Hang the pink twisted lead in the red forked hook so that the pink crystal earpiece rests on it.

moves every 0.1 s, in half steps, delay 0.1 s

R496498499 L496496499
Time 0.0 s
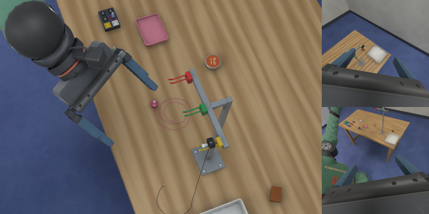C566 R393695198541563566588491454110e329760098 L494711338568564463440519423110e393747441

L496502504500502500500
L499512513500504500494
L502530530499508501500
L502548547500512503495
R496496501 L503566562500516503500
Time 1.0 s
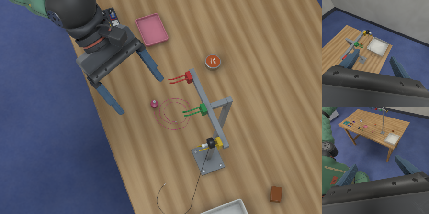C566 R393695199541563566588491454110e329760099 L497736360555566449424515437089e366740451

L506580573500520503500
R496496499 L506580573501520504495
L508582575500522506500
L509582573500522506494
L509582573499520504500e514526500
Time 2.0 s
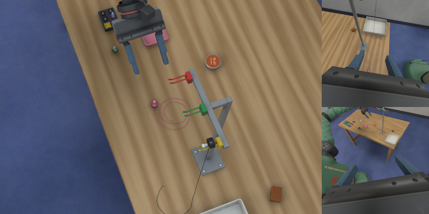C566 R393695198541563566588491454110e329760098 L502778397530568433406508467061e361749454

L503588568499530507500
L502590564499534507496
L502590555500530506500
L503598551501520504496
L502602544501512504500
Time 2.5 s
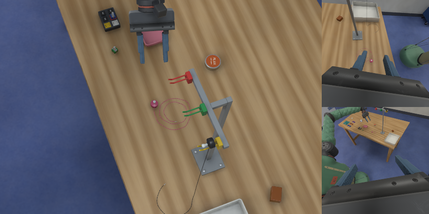C566 R393695198541563566588491454110e329760098 L504802414507568427400503493048e373753450

L502606533500510503496
L499602516501508501500
L497596497501508501500e546522481
L496574487501506501500
L496548484500504500500
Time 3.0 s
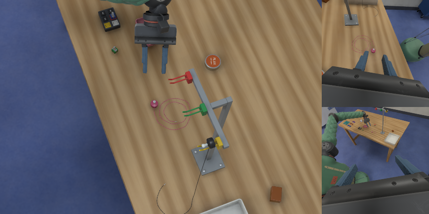C566 R393695198541563566588491454110e329760098 L505831420498568427400500503040e384756446

L494524489
L494506494501502499497
L496496499501502499497
L497494500500500500500
L499496499
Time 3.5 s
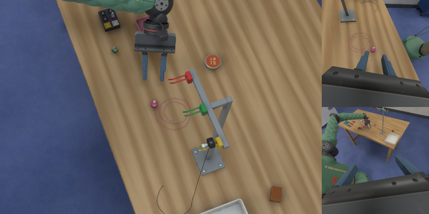C566 R393695198541563566588491454110e329760098 L504836419497568427400501505037e386757445

hold
hold
hold
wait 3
L496492499
hold
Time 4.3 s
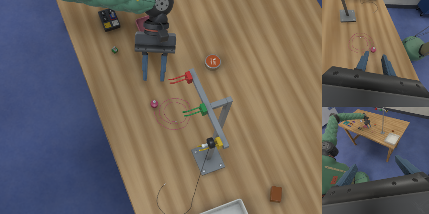C566 R393695198541563566588491454110e329760098 L505836419497568427400500504037e386757445

L494492500
hold
hold
L500504492
L500512483
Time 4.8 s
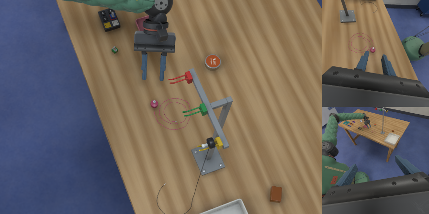C566 R393695198541563566588491454110e329760098 L504836419497568427400500504037e386757446

L501524470500498500500
L501534465
L501534465501496499500
L500528469
L498520476500498500500
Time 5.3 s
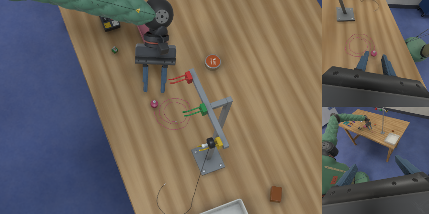C566 R393695198541563566588491454110e329760098 L505843412498568427400500503037e388758444

L498516482
L498516484
L498516484
L497514486
L496510487
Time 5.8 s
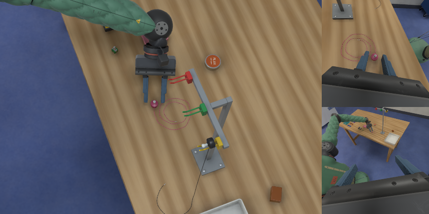C566 R393695198541563566588491454110e329760098 L505849407499568427400500502037e390758443

L497504492
hold
hold
L497494500500500500463
hold
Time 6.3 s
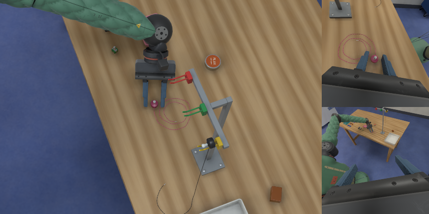C566 R393695198541563566588491454110e329760098 L505851405499568427400500502037e391759443

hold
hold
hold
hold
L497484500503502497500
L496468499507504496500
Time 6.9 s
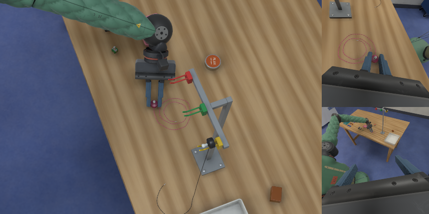C566 R393695198541563566588491454110e329760098 L505851405498568427400500502020e391758443

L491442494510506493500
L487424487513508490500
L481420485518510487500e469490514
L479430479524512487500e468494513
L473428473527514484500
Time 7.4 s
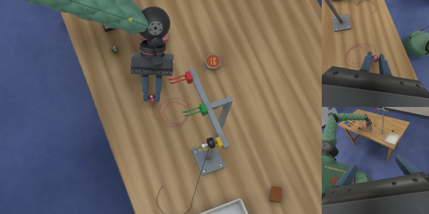C566 R393695198541563566588491454110e329760098 L503837403500575434401506508022e383755447

L467422468530516481500
L461418465531516483500
L461414462531516483500
L461412462530516481500
L464412462530516481500e477488506
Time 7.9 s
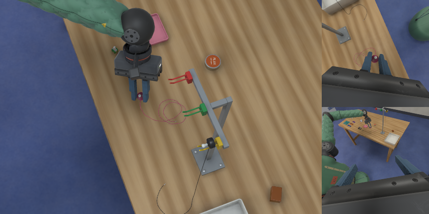C566 R393695198541563566588491454110e329760098 L495816394506591458405518526020e371750451

L469418466530514481500e490490502
L474416466532516481500e497494500
L480420472531516483500
L486422475530516481500
L490422476530516481500
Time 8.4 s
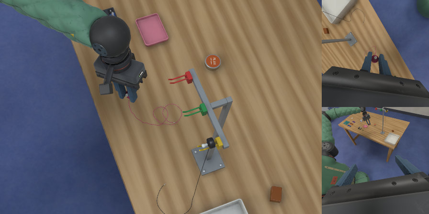C566 R393695198541563566588491454110e329760098 L489798387516597480413524543020e365747452

L494424477530516481500
L500420477530518481500e535506490
L504422479527520484500
L507420479527522484500
L510424482527522484500
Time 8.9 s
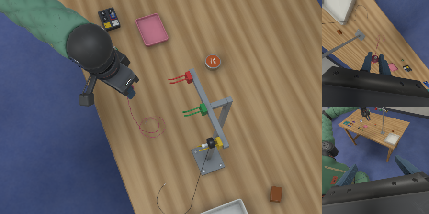C566 R393695198541563566588491454110e329760098 L489777381532595502426523563020e368747451

L513424481528524483500
L515424481528522483500
L520424483528522483500
L521424484528522483500e551514483
L522428486527524484500
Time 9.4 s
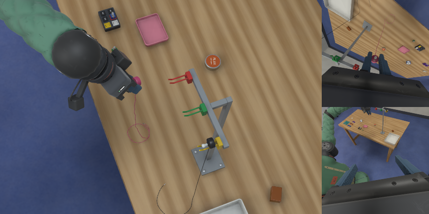C566 R393695198541563566588491454110e329760098 L493758377547587517444515581020e376746449

L524428487527522484500
L525432488525520483500
L523438488522518486500
L514456491515514490500
L508470494510508493500
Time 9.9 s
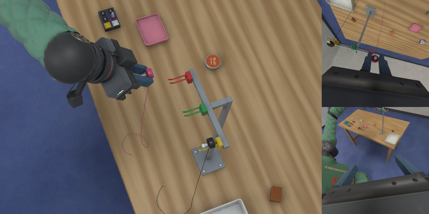C566 R393695198541563566588491454110e329760098 L500742374561575524461502592020e385748445

L501484499506504494500
L499492499
hold
hold
hold
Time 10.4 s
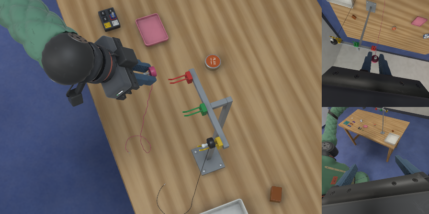C566 R393695198541563566588491454110e329760098 L501740373564573525464500593020e387749445

hold
hold
hold
hold
hold
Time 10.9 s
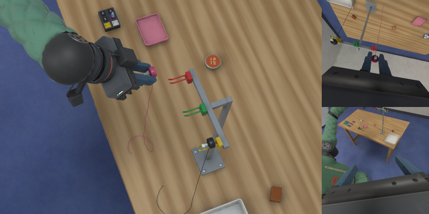C566 R393695198541563566588491454110e329760098 L501740373564573525464500593020e387749445

hold
hold
hold
hold
L500508500
L506520500
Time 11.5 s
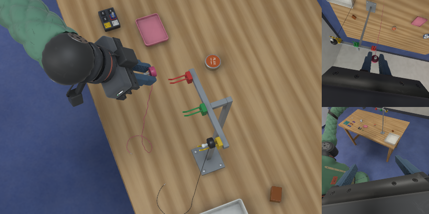C566 R393695198541563566588491454110e329760098 L501740373564573525464500593020e387749445

L513538501
L520548503
L526538505
L528520508
L530506510
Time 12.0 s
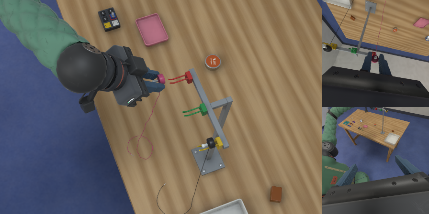C566 R393695198541563566588491454110e329760098 L507750374564573525464500593020e385748445

L528500511500500500500
L526496511
L523498511
L517502508
L510506504
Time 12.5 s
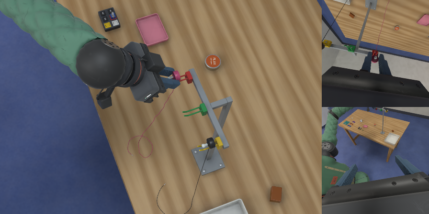C566 R393695198541563566588491454110e329760098 L514751377564573525464500593020e389749444

L504508501
L501508501
hold
hold
hold
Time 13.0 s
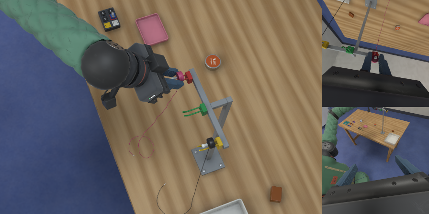C566 R393695198541563566588491454110e329760098 L516753378564573525464500593020e389749444

hold
hold
hold
hold
L497498500500500500510
L497498500500500500505
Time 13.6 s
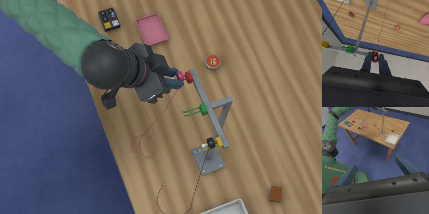C566 R393695198541563566588491454110e329760098 L516753378564573525464500593020e389749444

hold
hold
L496496499500500500517
hold
hold
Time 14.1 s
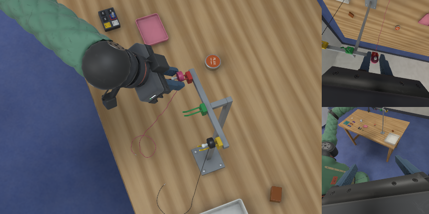C566 R393695198541563566588491454110e329760098 L516754378564573525464500593027e389749444

hold
hold
L491490497e515510493
L484482496e514514494
L472468489e510508496
L459452485
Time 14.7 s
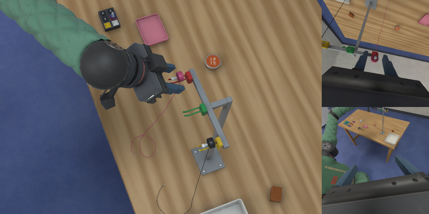C566 R393695198541563566588491454110e329760098 L515753377564573525464500593042e389750444

L446438478
L439428477
L439430477
L447440479
L462456485
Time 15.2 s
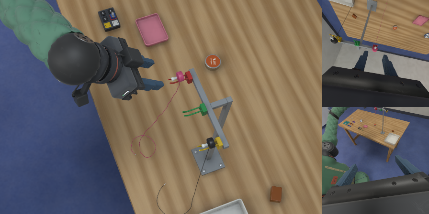C566 R393695198541563566588491454110e329760098 L502738372564573525464500593042e389749444

L476470490
L486482494
hold
hold
hold
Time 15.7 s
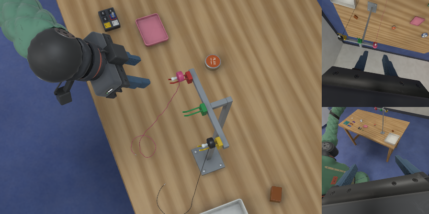C566 R393695198541563566588491454110e330760099 L497732370564573525464500593042e391750443

hold
hold
hold
hold
hold
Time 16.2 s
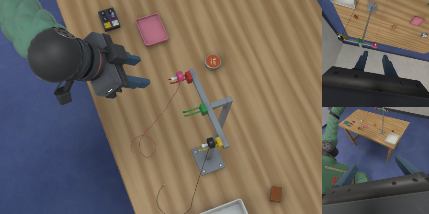C566 R393695198541563566588491454110e329760099 L497732370564573525464500593042e391750443

hold
hold
hold
hold
hold
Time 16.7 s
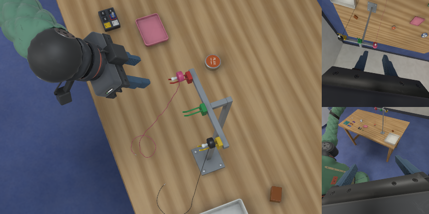C566 R393695198541563566588491454110e329760099 L497732370564573525464500593042e391750443

done
